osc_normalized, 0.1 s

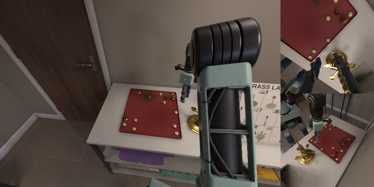R 558 106 211, -3 -11 -99, 96 -29 0, 44. Camera -5 166 727, 66 27 -70, 38 -93 0

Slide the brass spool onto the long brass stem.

[-0.061, 0.132, -0.050, -0.020, 0.005, 0.188, 0.31]
